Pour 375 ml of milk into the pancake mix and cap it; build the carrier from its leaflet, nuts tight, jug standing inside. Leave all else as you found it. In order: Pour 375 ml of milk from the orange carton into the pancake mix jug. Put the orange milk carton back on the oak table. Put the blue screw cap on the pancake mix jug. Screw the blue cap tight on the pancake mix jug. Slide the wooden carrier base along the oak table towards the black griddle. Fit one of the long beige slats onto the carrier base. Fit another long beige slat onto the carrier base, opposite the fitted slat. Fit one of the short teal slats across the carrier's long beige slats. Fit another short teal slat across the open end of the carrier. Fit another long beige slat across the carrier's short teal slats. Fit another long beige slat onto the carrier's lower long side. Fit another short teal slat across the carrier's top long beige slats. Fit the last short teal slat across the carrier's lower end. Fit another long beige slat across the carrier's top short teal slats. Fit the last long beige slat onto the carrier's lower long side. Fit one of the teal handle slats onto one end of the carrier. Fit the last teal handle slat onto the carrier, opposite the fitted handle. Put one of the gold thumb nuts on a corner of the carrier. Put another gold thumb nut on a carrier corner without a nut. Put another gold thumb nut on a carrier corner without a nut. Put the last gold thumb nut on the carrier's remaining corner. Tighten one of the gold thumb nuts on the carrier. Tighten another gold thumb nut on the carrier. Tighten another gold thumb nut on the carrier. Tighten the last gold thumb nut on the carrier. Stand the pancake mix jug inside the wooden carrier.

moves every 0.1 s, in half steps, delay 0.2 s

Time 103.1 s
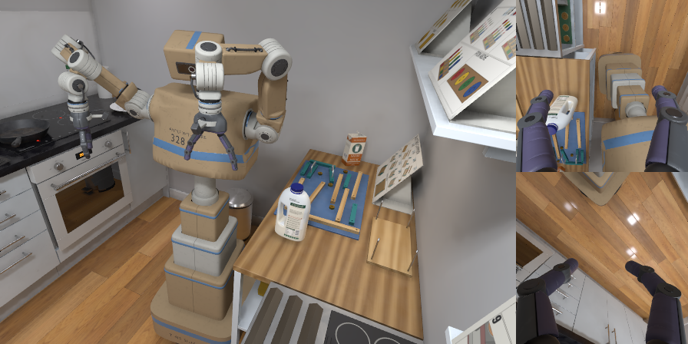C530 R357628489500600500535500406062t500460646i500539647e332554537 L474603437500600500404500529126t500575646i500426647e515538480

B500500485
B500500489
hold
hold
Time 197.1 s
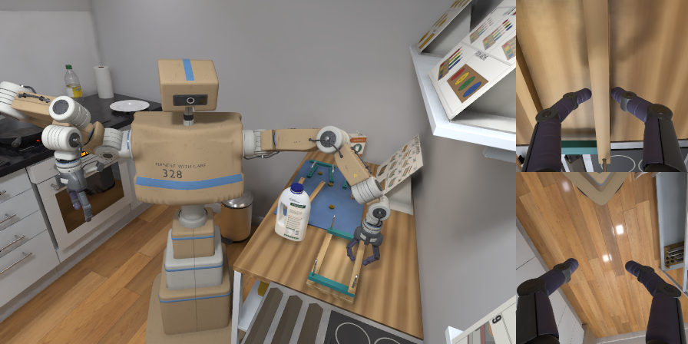C530 R381647425500600500575500434062t500460646i500539647e334576453 L607695443498600501591502459028t500522645i500477647e571599482

L497476503t500500501
L497448503
L495418512
L495398527
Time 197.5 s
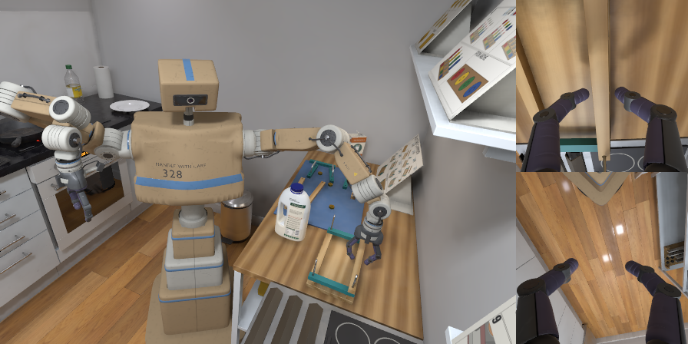C530 R381647425500600500575500434062t500460646i500539647e334576453 L607693443498600500591502459033t500525646i500475647e571598483

L492406556501498498500e493438552
L489428588
L490458612
L491486623
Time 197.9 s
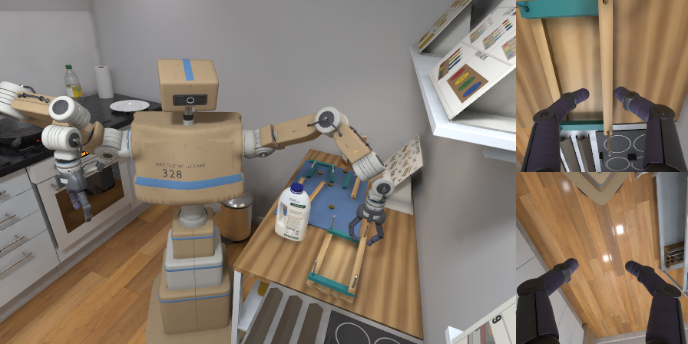C530 R381647425500600500575500434062t500460646i500539647e334576453 L606675450499600500592501460033t500525646i500475647e569586491

L493502624
L497508625
L503510628
L507510629501498498500
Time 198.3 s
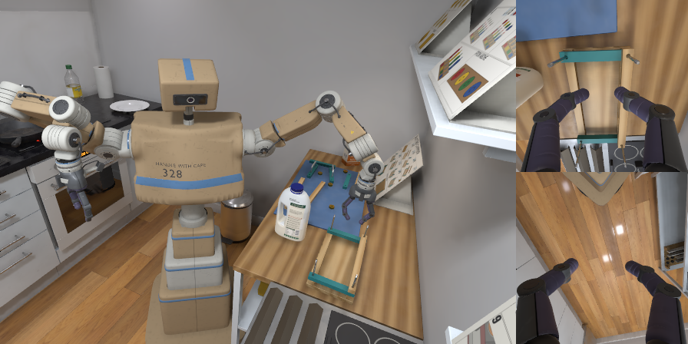C530 R381647425500600500575500434062t500460646i500539647e334576453 L605672474499600500592501460033t500525646i500475647e571579513

L513510625
L518512622
L524512621
L529512618
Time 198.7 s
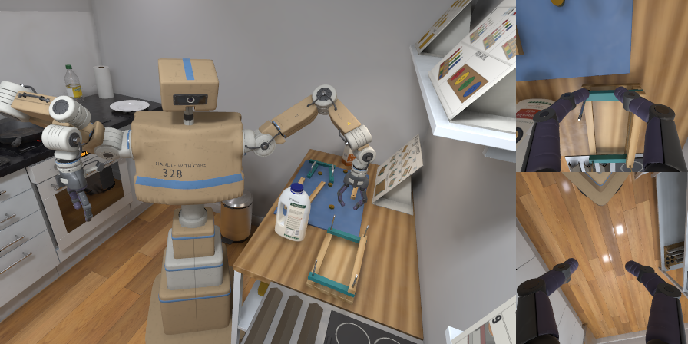C530 R381647425500600500575500434062t500460646i500539647e335576453 L607675500499600499592500460033t500525646i500475647e570579533

L532514618
L537514617501498498500
L541514616
L545516611
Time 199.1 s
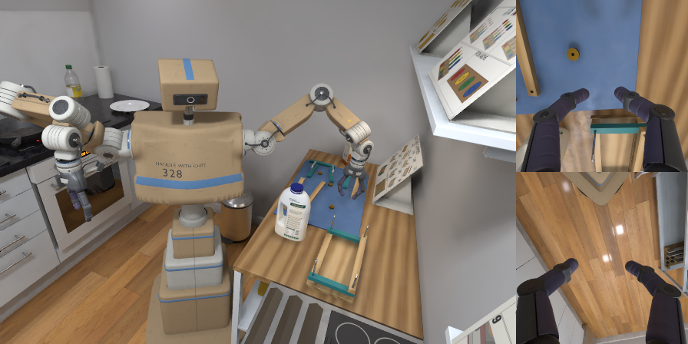C530 R381647425500600500575500434062t500460646i500539647e335576453 L614678524499600500592501461033t500525646i500475647e568580543

L551518610
L554516607
L555516606
L555518603501498498500
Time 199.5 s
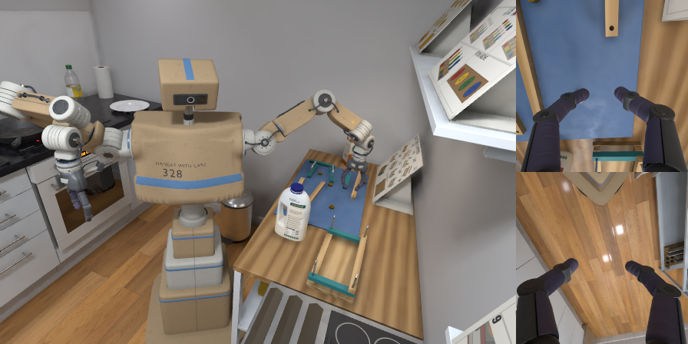C530 R381647425500600500575500434062t500460646i500539647e335576453 L624682547499600500592501461033t500525646i500475647e570586547

L549516588
L542512572
L526506540
L510502516
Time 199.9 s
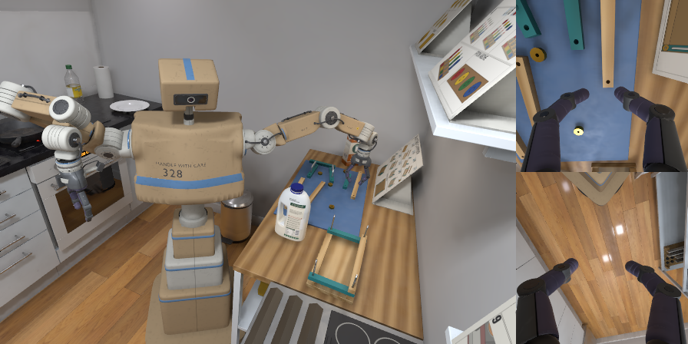C530 R381647425500600500575500434062t500460646i500539647e335576453 L635686567499600499592501462033t500525646i500475647e577600546

hold
hold
hold
hold
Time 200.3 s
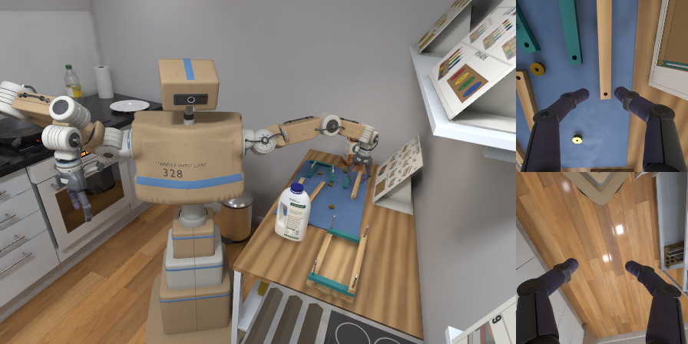C530 R381647425500600500575500434062t500460646i500539647e334576453 L637687571499600500592500462033t500525646i500475647e579608546

hold
L498498499
hold
hold
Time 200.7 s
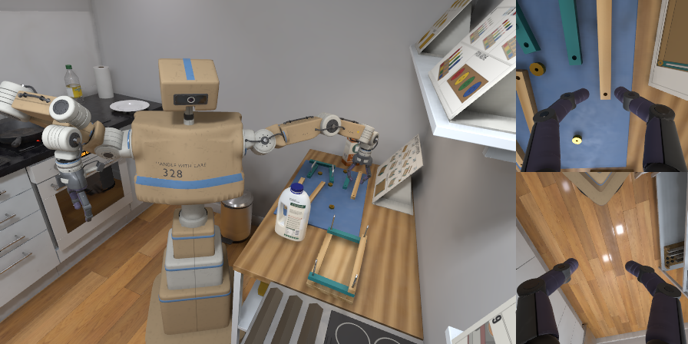C530 R381647425500600499575500434062t500460646i500539647e335576453 L637687571500600500592500462033t500525646i500475647e579608546

hold
B499501500
B492506499
B481513498
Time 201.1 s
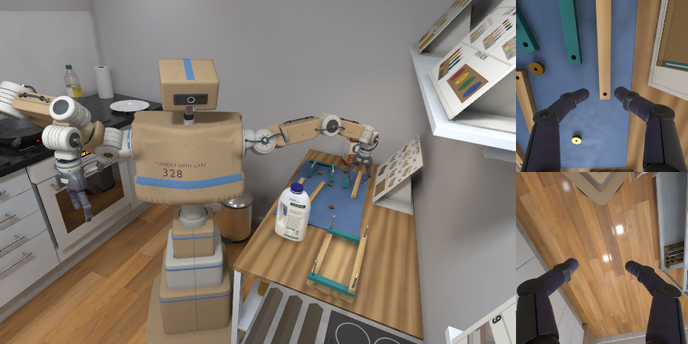C530 R381647425500600499575500434062t500460646i500539647e335576453 L638687570500600500592500462033t500525646i500475647e579608546

L499500507498500499500 B471520497
B464524496
B462525495
B465524496
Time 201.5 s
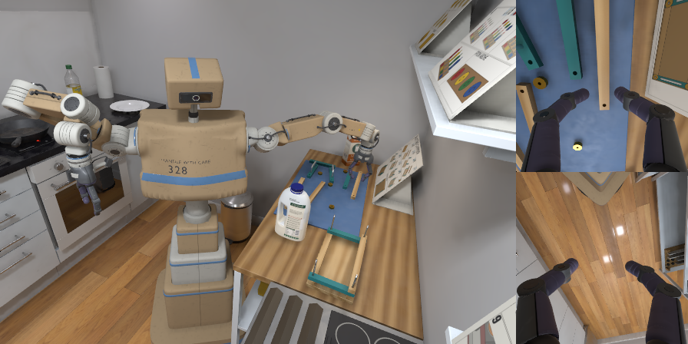C530 R384647435500600499575500433062t500460646i500539647e337576462 L642687579500600500592500461033t500525646i500475647e583608553

B473519497
B484511498
hold
hold
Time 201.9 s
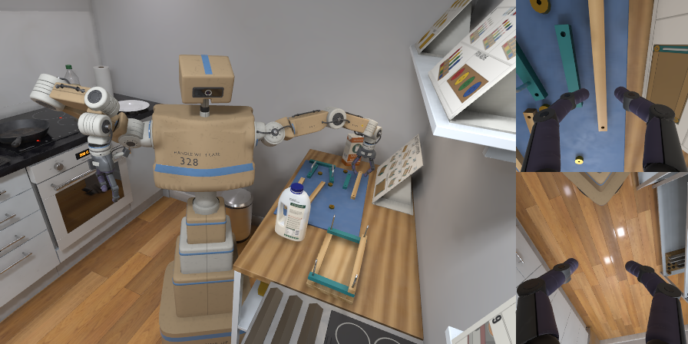C530 R390646451500600499574500433062t500460646i500539647e344576477 L649688592500600500592500460033t500525646i500475647e590607567

hold
hold
hold
hold
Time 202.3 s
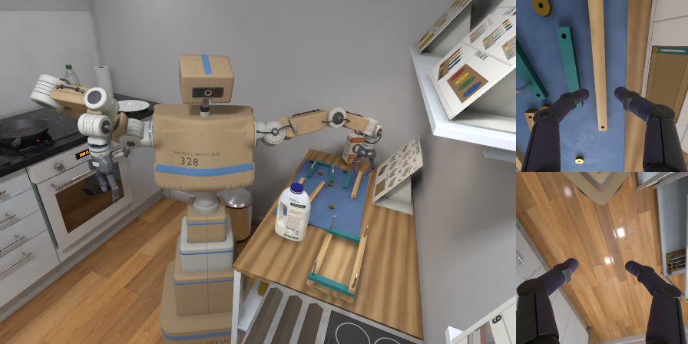C530 R390647450500600500574500433062t500460646i500539647e344576480 L649687591500600500592500460033t500525646i500475647e590607569

hold
hold
L495528503
L492560506
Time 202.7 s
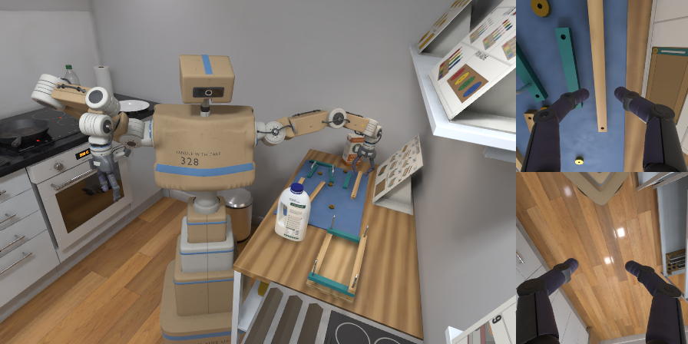C530 R390647451500600499574500433062t500460646i500539647e344576480 L649687592500600500592500460033t500525646i500475647e590607568

L492570504
L495562503
L497544503
L499526502
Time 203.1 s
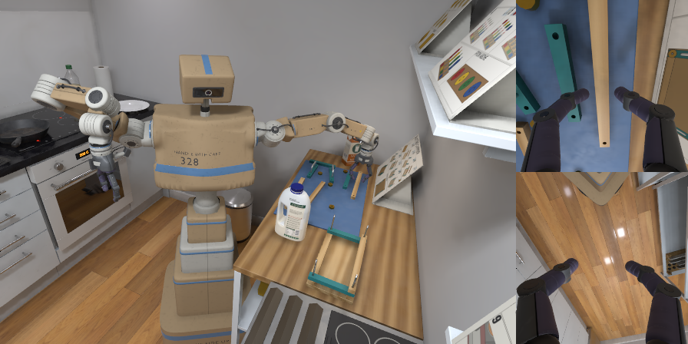C530 R390647451500600500574500433062t500460646i500539647e344576480 L648699592500600499592500460033t500525646i500475647e591613570

L499510502
hold
L496498502
hold
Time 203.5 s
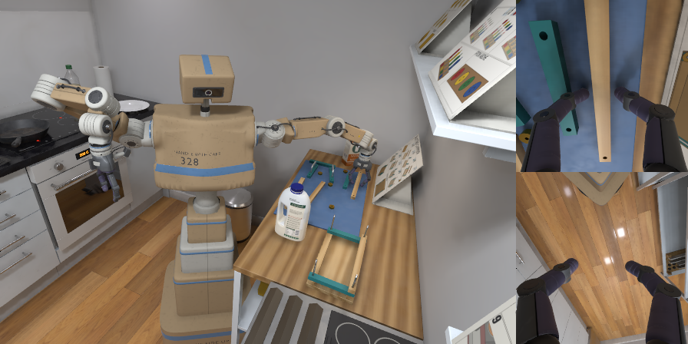C530 R390647451500600500574500433062t500460646i500539647e344576480 L648704592500600500592500460033t500525646i500475647e591618570

hold
hold
hold
L497494503
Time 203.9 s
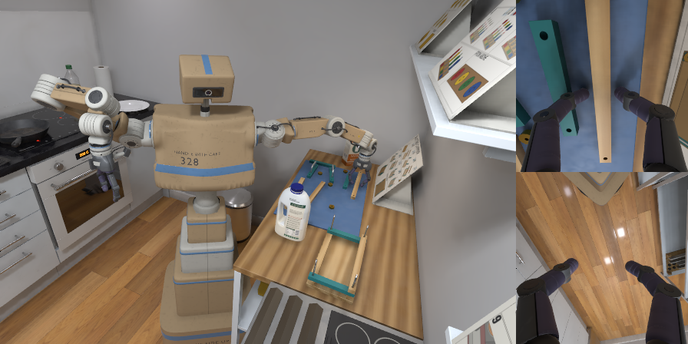C530 R390647451500600499574500433062t500460646i500539647e344576480 L648705592500600500592500460033t500525646i500475647e591618570

hold
hold
hold
Lt500494500i500505500
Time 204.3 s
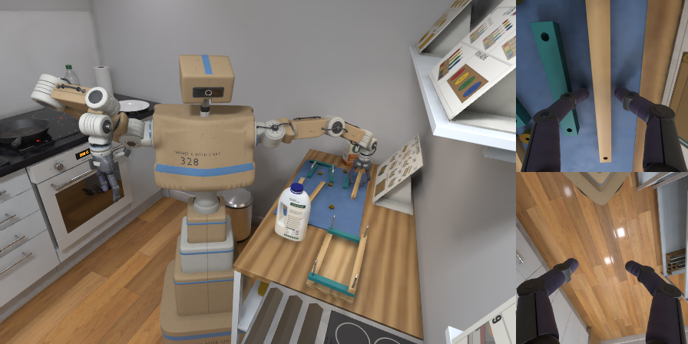C530 R390647451500600499574500433062t500460646i500539647e344576480 L648704592500600500592500460033t500525646i500475647e591618570

hold
Lt500494500i500505500
Lt500494500i500505500
Lt500494500i500505500
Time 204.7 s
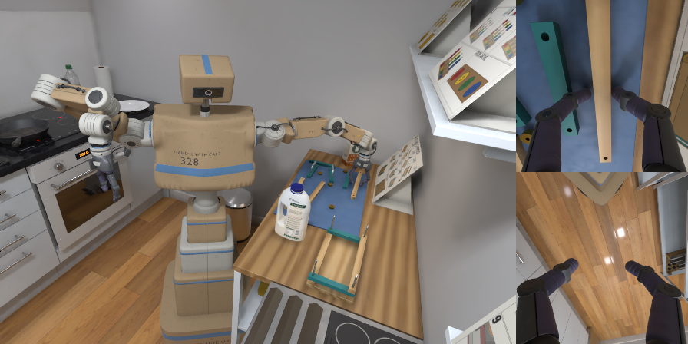C530 R390647451500600499574500433062t500460646i500539647e344576480 L648704592500600500592500460024t500520646i500479647e591618570

Lt500497500i500505500
Lt500488495i500518493
Lt500475487i500535481
Lt500466478i500546467
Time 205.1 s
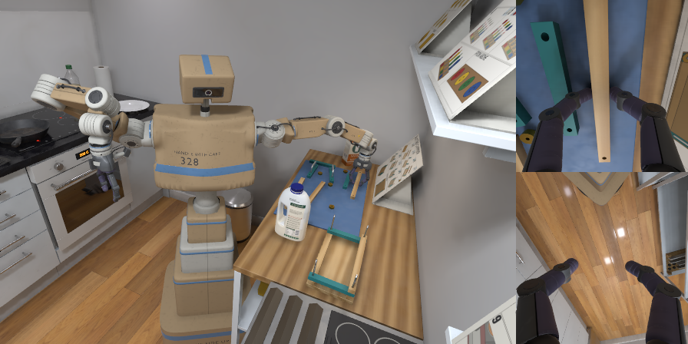C530 R390647451500600499574500433062t500460646i500539647e344576480 L648704592500600500592500460019t500516647i500481647e591618570

Lt500468479i500545468
L497480500t500467480i500546468
L497452500t500468481
L487432484500498500500
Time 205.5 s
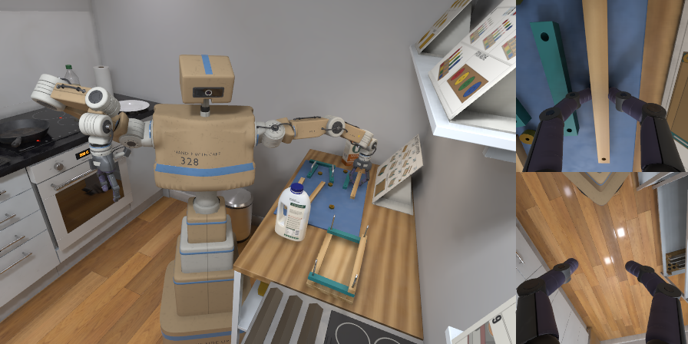C530 R390647451500600499574500433062t500460646i500539647e344576480 L648704592500600500592500460015t500514645i500482646e591618570

L473430454
L462434424
L453444401499502502500
L444458386
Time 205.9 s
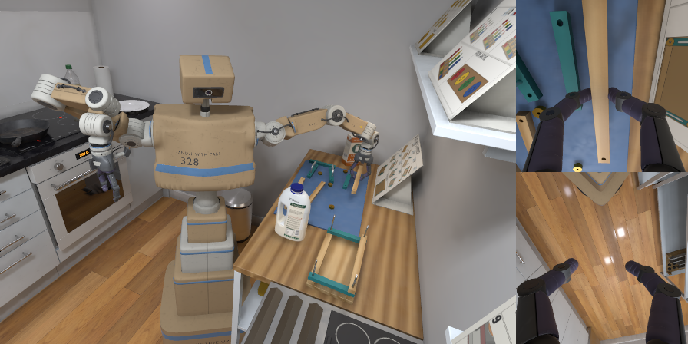C530 R390647451500600499574500433062t500460646i500539647e344576480 L645692587501600500592500461015t500514645i500482646e589605570

L441470383
L443474384
L443474382
L443474382499500502500
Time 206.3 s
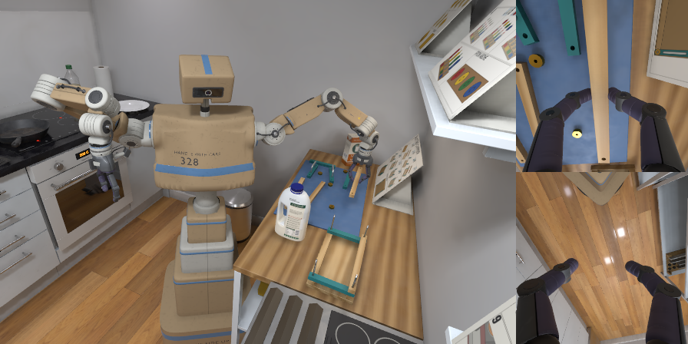C530 R390647451500600499574500433062t500460646i500539647e344576479 L635684564501600501592500460015t500514645i500482646e583588569

L441476383
L441478383
L440478382
L441478383
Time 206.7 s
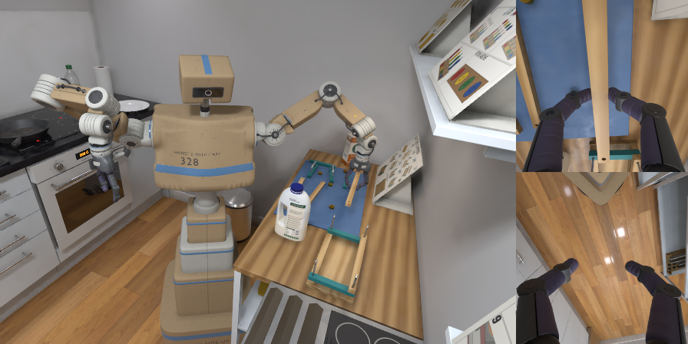C530 R390647451500600499574500433062t500460646i500539647e344576480 L624680539501600501592500460015t500514645i500482646e580582565

L443480382497502500500
L443482382e510496435
L443482384
L441482380
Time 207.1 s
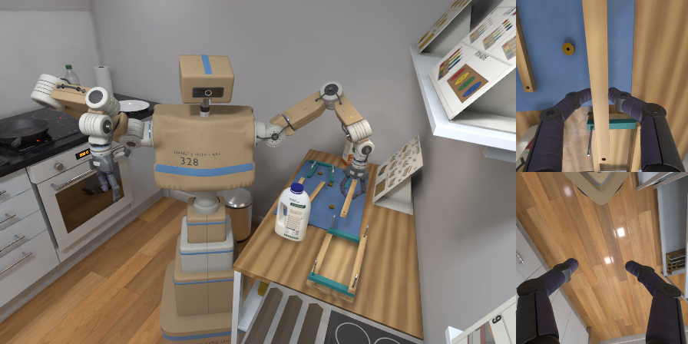C530 R390647451500600499574500433062t500460646i500539647e344576480 L612676514501600501591499459015t500514645i500482646e582580556

L443482382
L444484383
L443484382
L443484382
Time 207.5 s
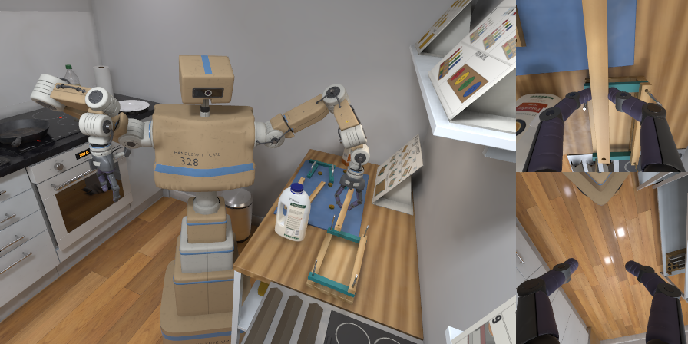C530 R390647451500600499574500433062t500460646i500539647e344576480 L601673490501600501591500459015t500514645i500482646e582579540

L443484382e474512400
L447486388e479528407
L455490405e480532418
L465492429e480526436
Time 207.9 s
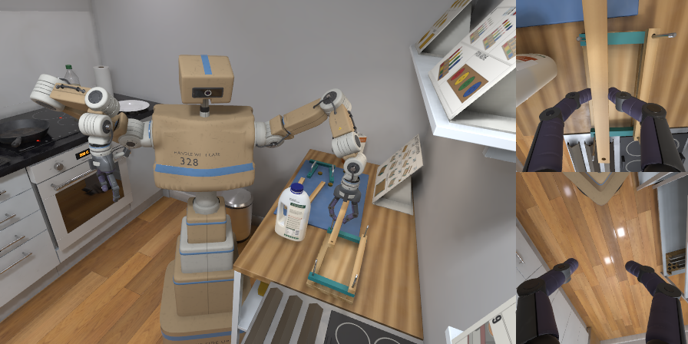C530 R390647451500600499574500433062t500460646i500539647e344576480 L589671465501600501591500459015t500514645i500482646e577579519

L480492465e489516467
L492494491e496506489
hold
Lt500469482i500547467
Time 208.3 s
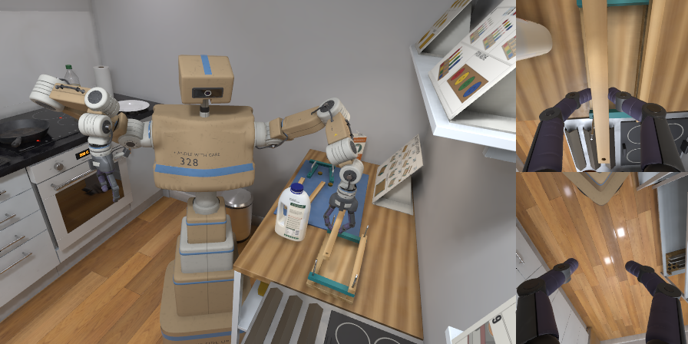C530 R390647450500600499574500433062t500460646i500539647e344576480 L583670453501600501591500459015t500514645i500482646e573583506

hold
hold
L502498501
hold
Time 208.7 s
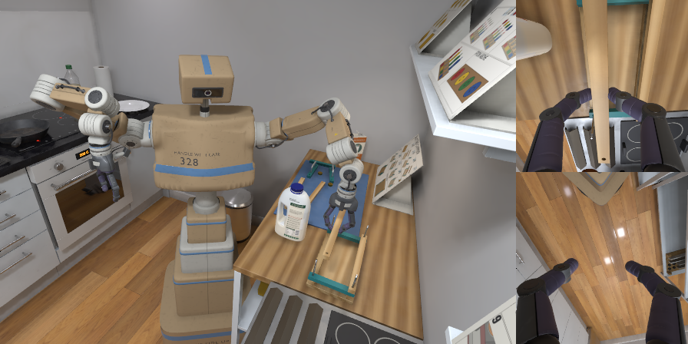C530 R390647451500600500574500433062t500460646i500539647e344576480 L583670453500600500591500459015t500514645i500482646e574583506

L500498503
hold
hold
L488504508500500503500
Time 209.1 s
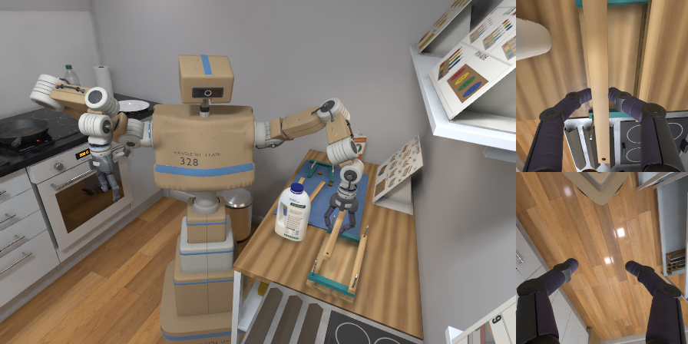C530 R390647451500600500574500433062t500460646i500539647e344576480 L584670453500600500591500459015t500514645i500482646e574584506

L476512514502500504500
L469514516503500505500
L472516515503500505500
L481516510
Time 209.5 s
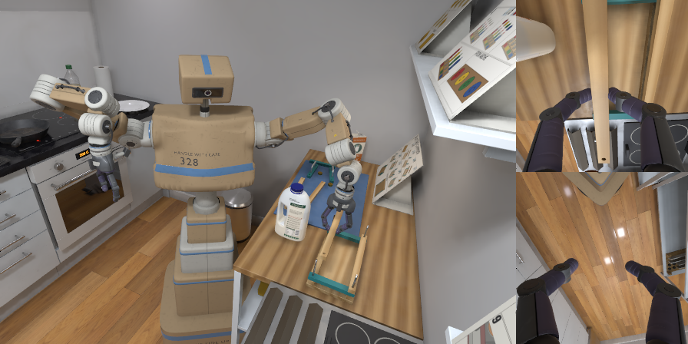C530 R390647451500600500574500433062t500460646i500539647e344576480 L581672454499600501591502459015t500514645i500482646e575584507

L492516506
L497514503
L497512503
L497506503
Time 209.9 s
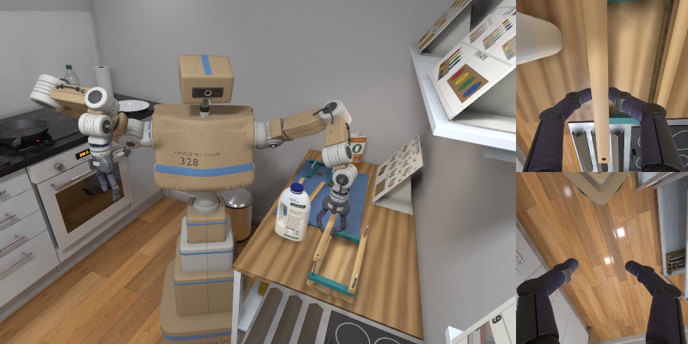C530 R390647451500600500574500433062t500460646i500539647e344576480 L578676455497600502591504459015t500514645i500482646e576586507

hold
L500498503
hold
L499498502
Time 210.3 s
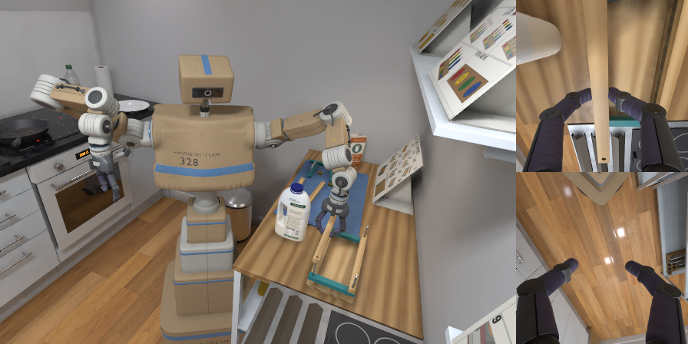C530 R390647451500600500574500433062t500460646i500539647e344576480 L577678456497600502591504459015t500514645i500482646e576587507

L499506502
L499514502
L500512503
hold
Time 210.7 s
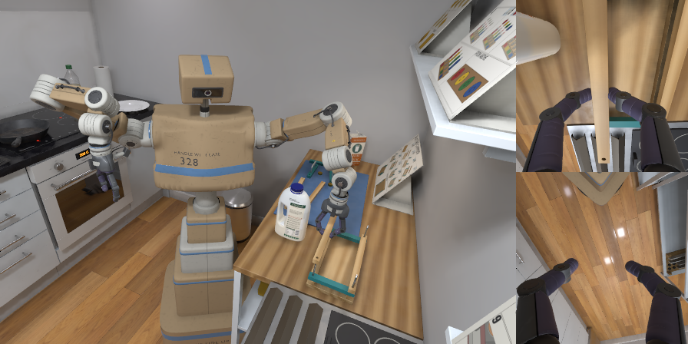C530 R390647451500600499574500433062t500460646i500539647e344576480 L578679456497600502591504459015t500514645i500482646e576587507

hold
L497496503
L497500503
L499514502
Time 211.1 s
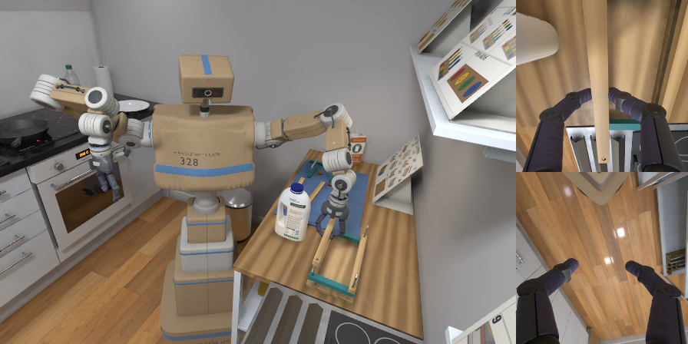C530 R390647451500600500574500433062t500460646i500539647e344576480 L578680456497600502591504459015t500514645i500482646e577588506

L499532502
L499540502
L499540502
L499540502
